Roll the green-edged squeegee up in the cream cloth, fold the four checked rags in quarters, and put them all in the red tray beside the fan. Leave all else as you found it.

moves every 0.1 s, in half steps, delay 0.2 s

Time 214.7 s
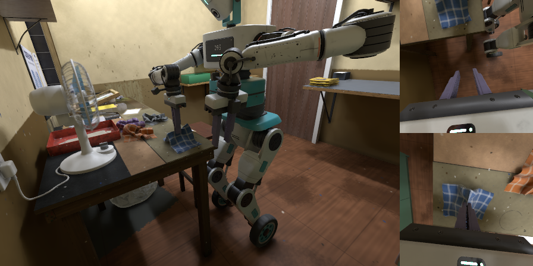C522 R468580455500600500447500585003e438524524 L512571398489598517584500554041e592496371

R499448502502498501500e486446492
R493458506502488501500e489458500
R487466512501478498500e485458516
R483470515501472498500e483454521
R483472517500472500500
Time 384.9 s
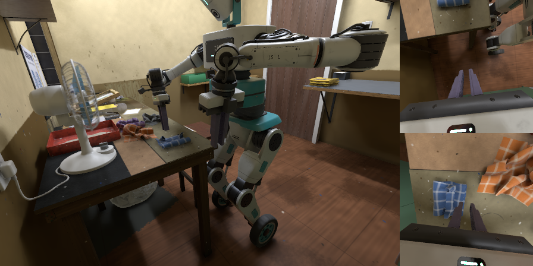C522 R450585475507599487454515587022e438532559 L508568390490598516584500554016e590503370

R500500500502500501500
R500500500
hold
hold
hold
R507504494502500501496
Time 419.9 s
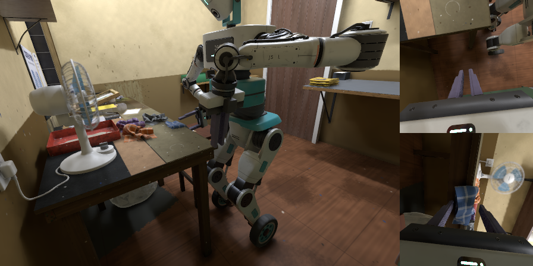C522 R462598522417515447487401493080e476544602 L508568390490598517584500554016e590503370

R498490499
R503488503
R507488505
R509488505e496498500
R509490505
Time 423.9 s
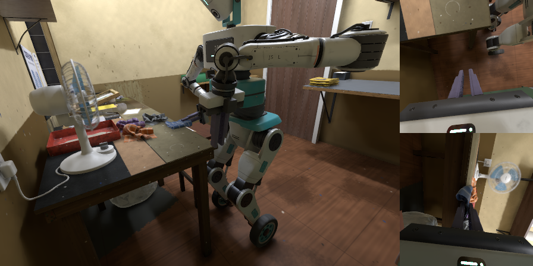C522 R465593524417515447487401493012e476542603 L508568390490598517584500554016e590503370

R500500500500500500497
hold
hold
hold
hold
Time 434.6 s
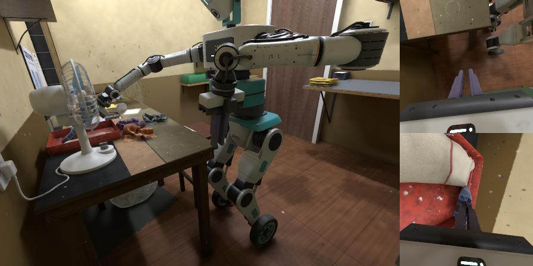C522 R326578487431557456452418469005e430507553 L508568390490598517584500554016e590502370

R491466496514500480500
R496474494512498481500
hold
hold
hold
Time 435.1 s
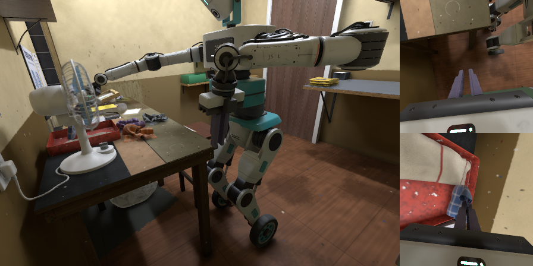C522 R324569486442572462439431462005e430505543 L508568390490598517584500554016e590502370

hold
hold
hold
hold
hold
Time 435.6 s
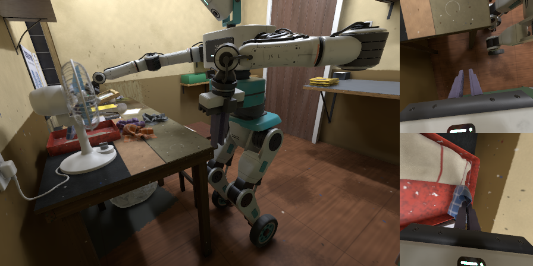C522 R324569486442572463439431461005e430505542 L508568390490598517584500554016e590502370

hold
hold
hold
hold
hold
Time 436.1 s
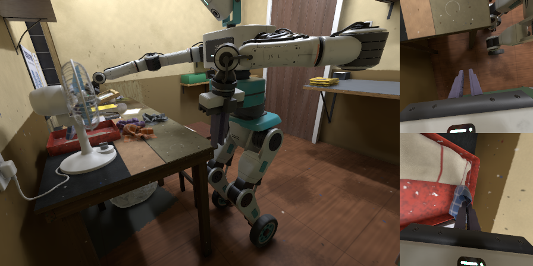C522 R324569486442572463439431461005e430505542 L508568390490598517584500554016e590502370

hold
hold
hold
hold
hold
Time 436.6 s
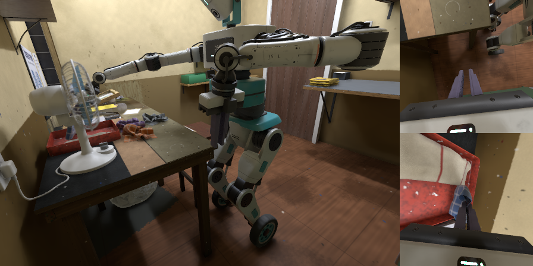C522 R324569486442572463439431461005e430505542 L508568390490598517584500554016e590502370

hold
hold
hold
hold
hold
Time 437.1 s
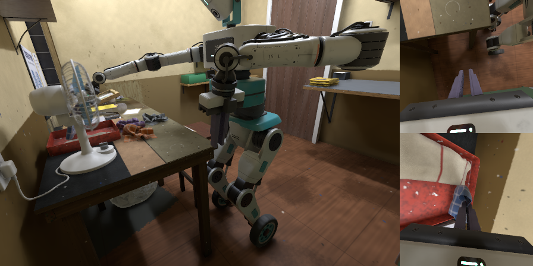C522 R324569486442572463439431461005e430505542 L508568390490598517584500554016e590502370

R500508500
R502518501
R502520501
R503514503
R521508512
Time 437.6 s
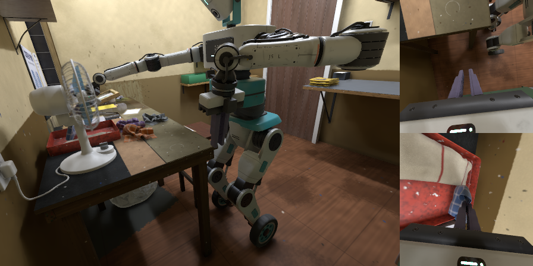C522 R324571486442572463439431461005e430507542 L508568390490598517584500554016e590502370

R539508526e493464579
R550510532e499458581
R552512533
R552516531
R556534532
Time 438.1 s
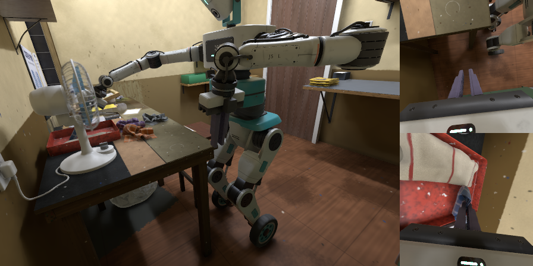C522 R331574490441572463439431461005e430501555 L508568390490598517584500554016e590502370

R553544529e511506549 Le500498500
R530528516e506512528
hold
hold
R500500500
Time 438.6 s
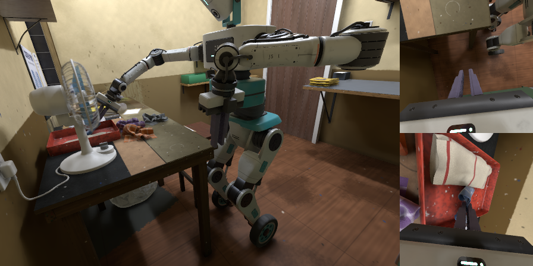C522 R343581498442572463439431461005e432499569 L508568390490598517584500554016e590502370

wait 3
R501506503
R502510505499500502500
R502516507499500504500
R504520506497500503500
R502520501497500503500
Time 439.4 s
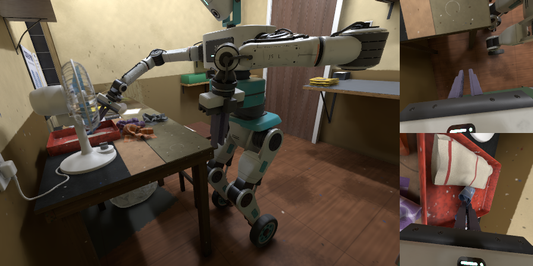C522 R344583498441572463439431461005e432500569 L508568390490598517584500554016e590502370

R498516495499500504500
R494512487499500504500
R491508484
R491510486499500502500
R488508487
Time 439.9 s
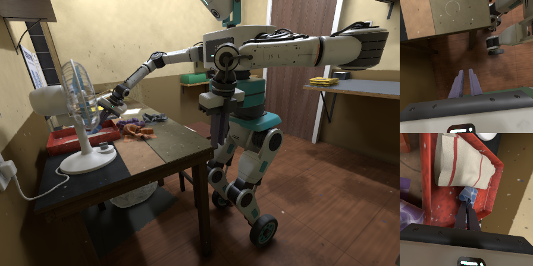C522 R343587498439569461442428463005e432503569 L508568390490598517584500554016e590502370

R486506486
R487506489
R488504491
R492502493
hold
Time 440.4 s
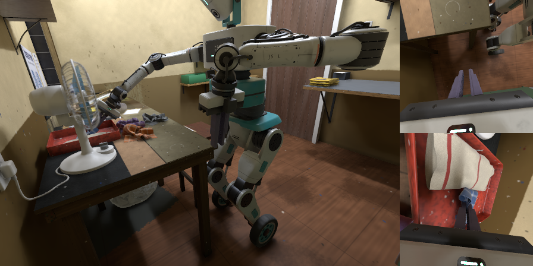C522 R340589494438568461442427463005e431505563 L508568390490598517584500554016e590502370

hold
R500500500
hold
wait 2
R508502507501500496500
R516504515505500493500
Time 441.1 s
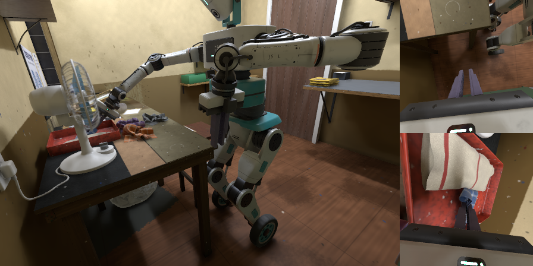C522 R339589493438568461442427463005e431506561 L508568390490598517584500554016e590502370

R521504519505500491500
R519504518505500491500e502496516
R511502511505500493500e504502512
R505502504e502502505
hold
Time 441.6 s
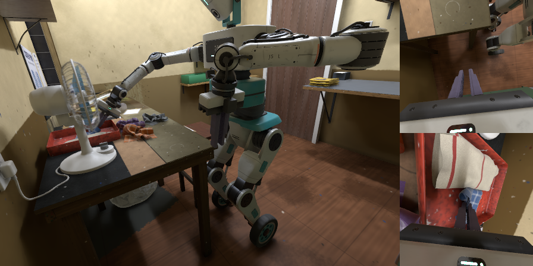C522 R343590497442573463439431461005e431504564 L508568390490598517584500554016e590502370

hold
hold
R501500498500500500510
hold
hold
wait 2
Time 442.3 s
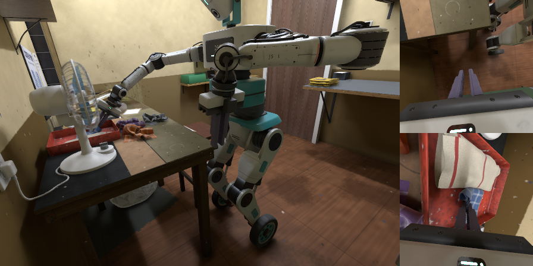C522 R343590497443574464438433460011e432504565 L508568390490598517584500554016e590502370

hold
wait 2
R502498501501500498500
R503498503501500496500
R505496504501500496500
R510496508504500495500
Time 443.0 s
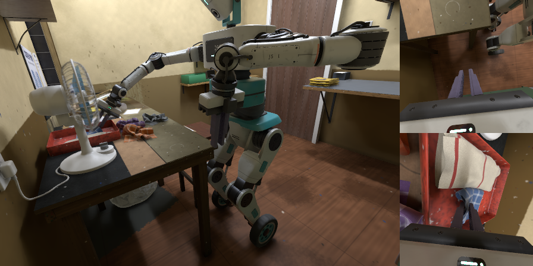C522 R344590497444575464437433460015e431504565 L508568390490598517584500554016e590502370

R517498511505500493500
R521498512505500491500
R523498513505500491500
R520494514505500491500
R522490515505500491500
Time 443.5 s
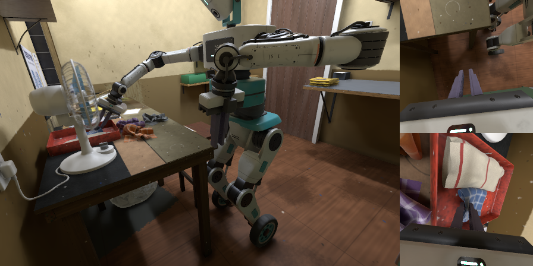C522 R348589500449579467433439458015e432502567 L508568390490598517584500554016e590502370

R522482515505500491500
R523474513505500493500
R524462511505500493500
R524452511505500493500e507470520
R520438503503500493500e507466516
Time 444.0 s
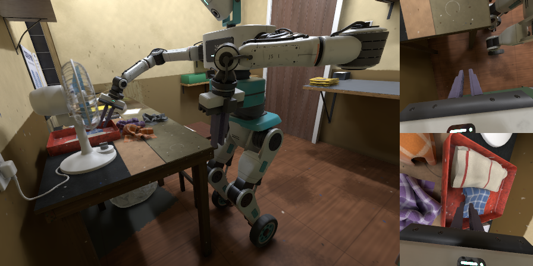C522 R354584503454584471429446455015e433498571 L508568390490598517584500554016e590502370

R517432500503500493500e508468514
R511444498504500495500
R507462498503500497500
R504482500
R500494500501500498500
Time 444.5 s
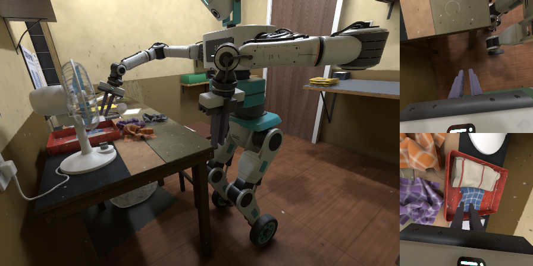C522 R358569504459587474426451453015e435491576 L508568390490598517584500554016e590502370

R500500500
hold
hold
hold
R506500496498498499496 L491500512502494501496
R514500492499496497500 L479500526504486501500
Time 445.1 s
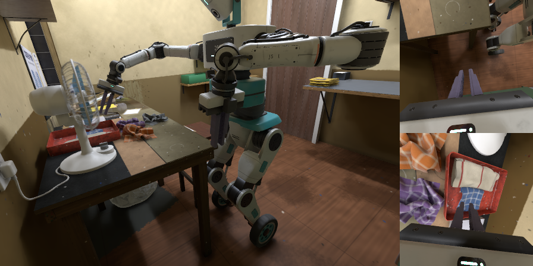C522 R359567504460588474426452453015e435490576 L508568390490598517584500554016e590502370

R521500489498494495500 L469500542504478500500
R525500484496494494500 L462500549507472498500
R528500483496492494497 L458500552506470500497
R528500483498492493500 L458500552506470500500
R527500485498492493497 L460500553508470501497
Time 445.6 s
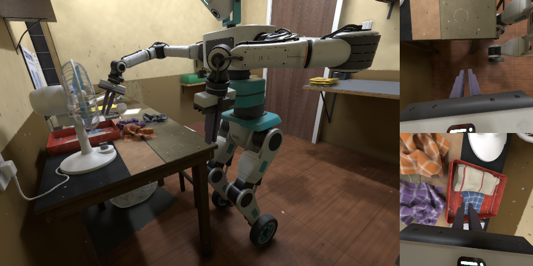C522 R363567502463588471426453451011e435490577 L502568398487597518575497566012e584504369

R528500483496492494500 L459500555508470501500
R530500484496492494500 L458500554508470501500
R530500484497492492500 L458500552508470501500
R527500485497492492500e500498500 L459500551506470500500
R527500485498492495500e499494497 L458500552506470500500
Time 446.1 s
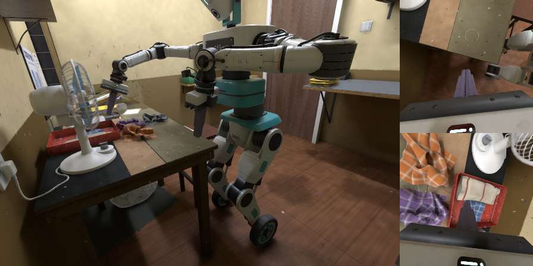C522 R371567497471589466428456447000e436491578 L490568413481596520553493584001e572507369

R527500485498492495500 L458500552508470501500
R530500484497492492500 L460502553508470501500
R528500483497492492500 L459502551508470501500e446506511
R527502485498492495500 L459502551508470501500
R524508483500494496500 L460506547509472499500
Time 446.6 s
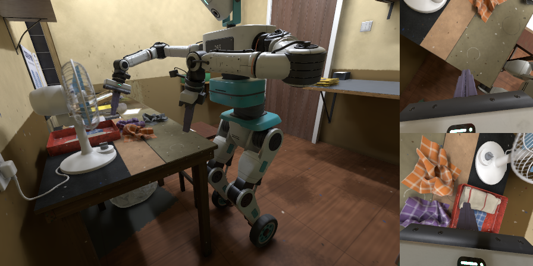C522 R379567493479590462429459442000e436490578 L479569428475595520527487595001e557510371

R520514482500494496500 L464514544511472498500
R519516479500494496500 L463516541511472498500
R519516479501494496500 L463516541511472498500
R518516481501496496500 L462516543513472499500
R518516481501496496500 L463516541513472499500
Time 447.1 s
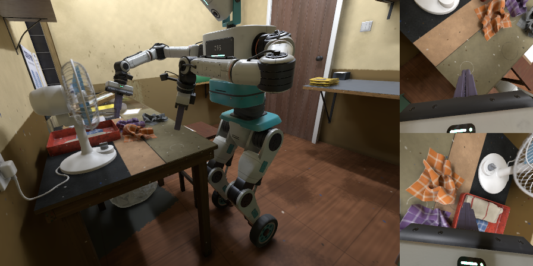C522 R385570488486590460431462438000e435492576 L468571440471593521500478598001e543514375

R518516481499494497500 L463516541511472498500
R516516480499494497500e495500485 L463516541511472498500
R518516481501494496500 L463516541511472498500
R518516481501494496500 L463516541511472498500
R518516481501496496500 L463516541511472498500
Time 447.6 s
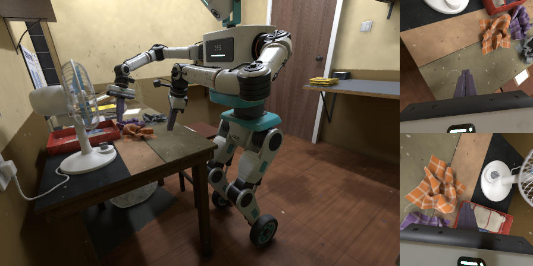C522 R390574483491591460433464435000e433493572 L458576452467591524474467591001e532520382

R516514480501496498500 L462514543511472498500e465518534
R518516481501494498500 L463514541513472501500e468514533
R518516481500494496500 L461516541513472501500e474522535
R518514481500496496500 L463516541511472498500e474524539
R518514481501496496500 L465514540511474498500
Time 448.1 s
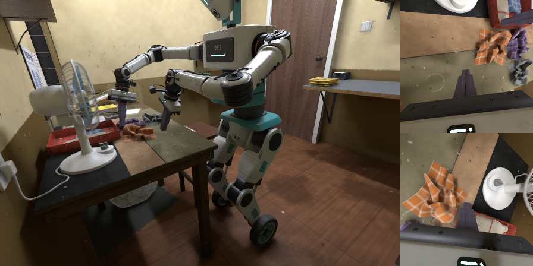C522 R395579477495592461436467431000e432494567 L448580464463590524450459576001e523525392

R514514486501496498500 L471510532509480499500
R510510491501496498500 L479508520506486500500
R504504495 L489504511504492501500
hold
L500500500500500500500
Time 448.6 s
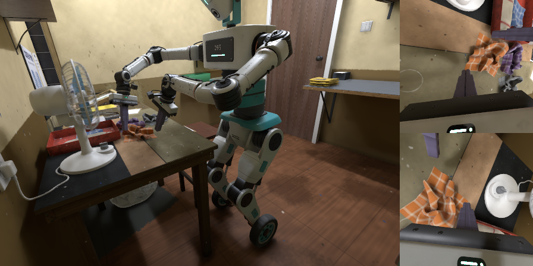C522 R399582473500592461437469428000e431496563 L439584473459588524435453560001e517530401

hold
hold
R498518493504500500500 L492516505498500495500
R495536485509500499500 L480530512495500492500
R495544481511500500500 L475534514493500491500
R496540483510500502500e495506453 L479532511495500492500
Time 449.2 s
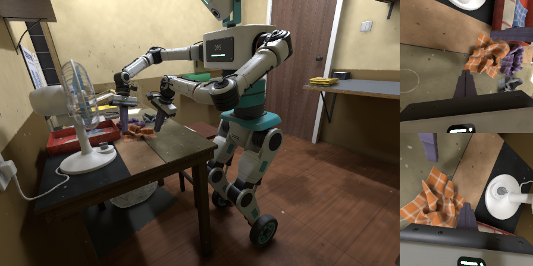C522 R399585471500593463437471427000e430497561 L437586474461589523433455559001e516531403

R496532488508500501500 L484526509496500494500e481498527
R497522492506500500500 L490520505497500497500
R499512497 L494510504
hold
hold
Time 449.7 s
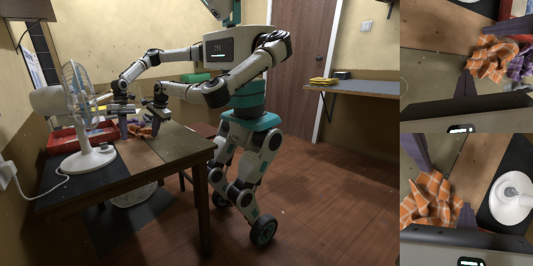C522 R398594468501596470438477425000e429499550 L433593477467592519430462561001e510531412

R500500500
hold
R501502498 L498502499
R501504498
L500502500
R500504500 L500504500
hold
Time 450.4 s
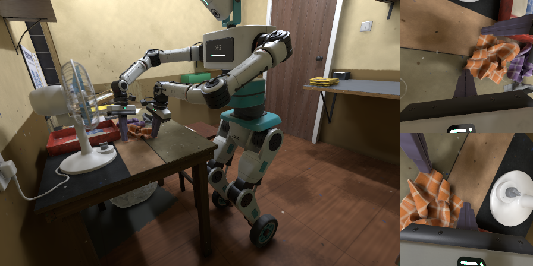C522 R398594468500596470438477425000e429500549 L432594477466592519431462561001e510531412

R499504497
R499506497 L500504500501500498500
hold
hold
R502506501500502500500
R502506501500504500500 L506504496500504500500
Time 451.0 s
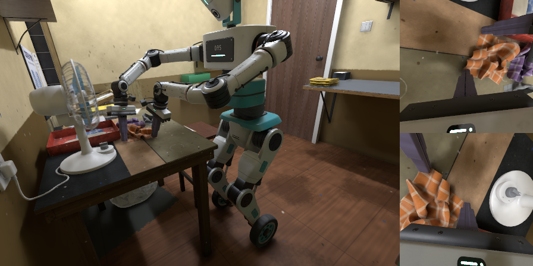C522 R398595467500595470438477425000e429500549 L432594477467592520431462561000e510531412

R504508501500506500500 L516506491500510500500
R506508500500510500500 L525508486500514500500
R506508500501514498500 L529510481498518499500
R506508502501516498500 L531514480499520497500
R506508502501516498500 L534518479499520497500
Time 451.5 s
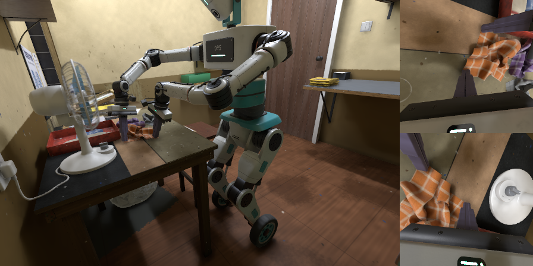C522 R398595467498595470434476429000e429500549 L435594476467592522435461565000e512532409

R507510503501516498500 L537520478499520497500
R507510503501516498500 L537522476499520497500
R506510502501516498500 L539524477499520497500
R507510503503516499500 L540526475498520495500
R507512503503516499500 L541526473496520494500
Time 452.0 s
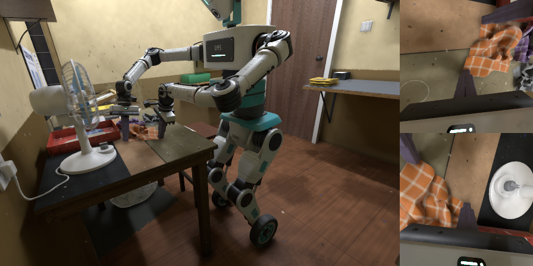C522 R399595467494595470424476440000e429498550 L443594471471591528449460576000e518532401

R507512503501514498500 L541528473496518494500
R506512502501512498500 L535528477498514495500
R505512504501508498500 L528528483498512495500
L520526486
R503512503 L513524490
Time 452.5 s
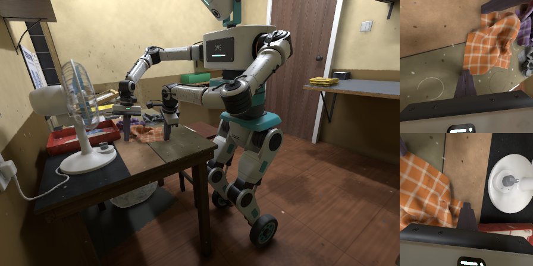C522 R400595467489595471417476450000e429496549 L451594466476591533462460583000e524532394

L509524493495500496500
hold
hold
L518524498
L526522504496500494500
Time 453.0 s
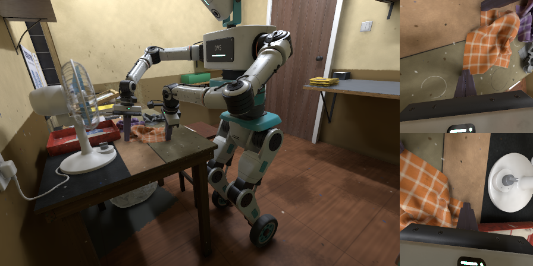C522 R400595467489595471416476452000e429496550 L452594465477591534465460584000e525531393

R503512503503500497500 L531522508
L531522510
L530522512498500495500
L528522511496500494500
L522520509
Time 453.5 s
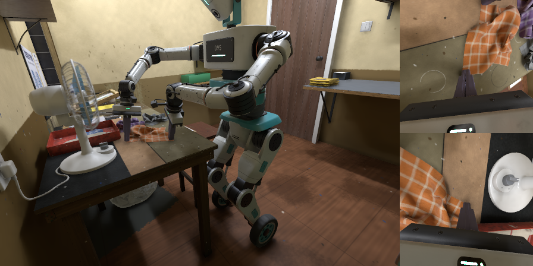C522 R400595467490596472416477451000e429496549 L457594467478592533464461585000e526532393

L514520503
hold
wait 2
L513520499
L520520497
L525520497
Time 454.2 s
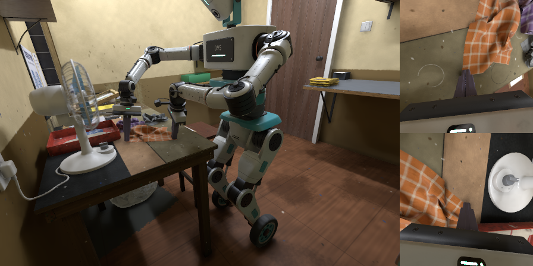C522 R400595467490596472416477451000e429496549 L460594468478593531464463585000e526532393

L523520496
L519520496
hold
hold
hold
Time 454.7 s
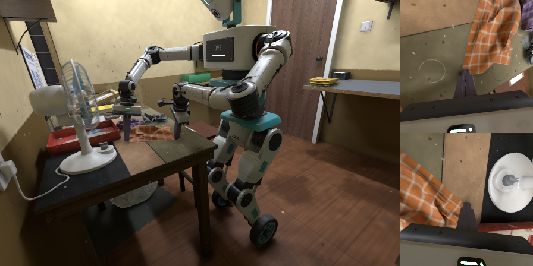C522 R400595467490596472416477451000e429496549 L463594468478592532464462585000e528533391

hold
R501502503503500497500 L508512497
R501492503 L508504497498500495500
R500484500503500499500 L506494496496500494500
R501480498503500499500 L503486497
R500486500 L500488500
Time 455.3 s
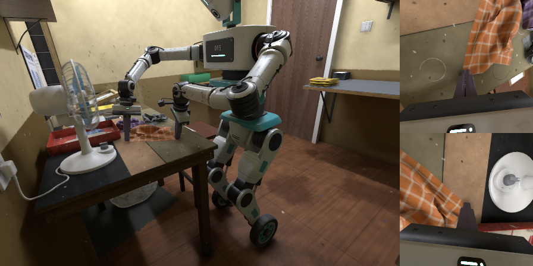C522 R401594468491596474415479451000e429496549 L464594468480593531463463585000e528532391

hold
hold
hold
R502500501503500499540 L498498499498494499540
R506498502504498500540 L496496500497488497540
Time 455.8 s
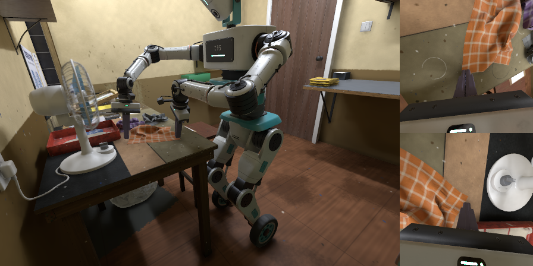C522 R401591468491596475415480451000e429495549 L465592468481594530463465586001e527531391

R508494501507496498540 L495492502496482494540
R510494502510496497540 L493490502495476492540e478488513
R507494503510496497540 L493490502495474492540
R507494505510496497525 L493490502495474492521
R509494504510494495500 L493490502494474493500
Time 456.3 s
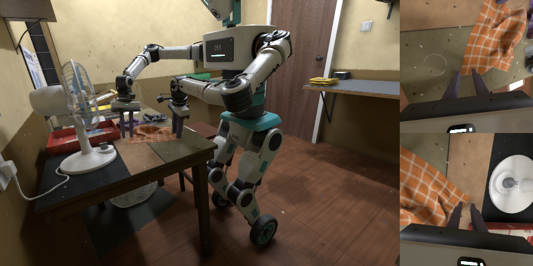C522 R402590468493598480416484448036e429493547 L463590468482596523448470580041e524530394

R509494504510494495500 L495490502494474493500
R509494504510496497500 L495490502495474492500
R508492501511496498500 L494490500495474492500
R507492503511496498500 L496490500495474492500
R507492503510496497500 L495490502495474492500
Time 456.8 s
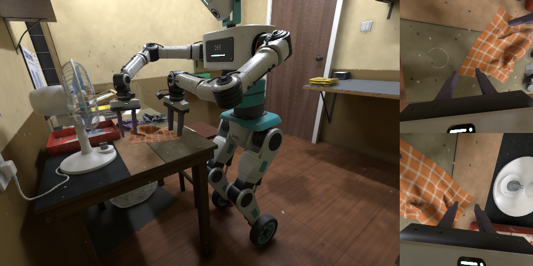C522 R405588469497599490419492443051e430492542 L462587468485598514427479566056e518528399

R509492504510496497500 L495490502495476492500
R509492504510494497500 L495490502494476493500
R506494502507496498500 L497492503496480494500
R504498501505498498500 L497494501497486497500
hold
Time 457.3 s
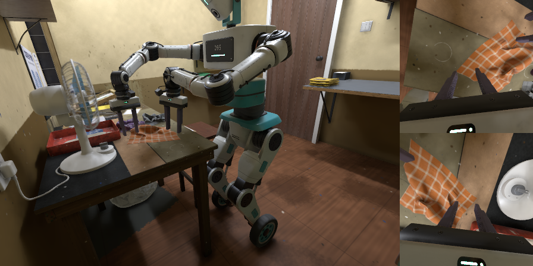C522 R407586470500600499421499439051e430491537 L460584469490599506413488547056e512527405

R502500501 L498500499498498499500
hold
hold
hold
R503512493500490500505
